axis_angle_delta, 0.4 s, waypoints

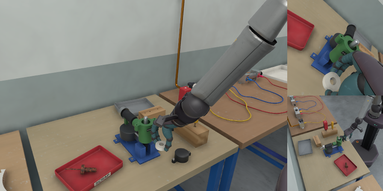R 508 -47 973, 1 -1 -100, 92 -40 1, 35, tips 15 21 124, 24 71 125, 6 71 125, -10 43 57, -22 42 52. Camera 234 522 1455, 48 -77 -42, -84 -53 2

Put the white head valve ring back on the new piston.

position: 1.5 -0.5 7.8; rotation: 0.26 0.08 0.96 1.7; gripper: 2.0; thumb: 0.1 0.9 -0.2; index: -0.1 -0.6 -0.1; middle: 0.0 -0.4 -0.1; ring: 0.0 0.1 -0.1; little: 0.0 0.0 -0.1
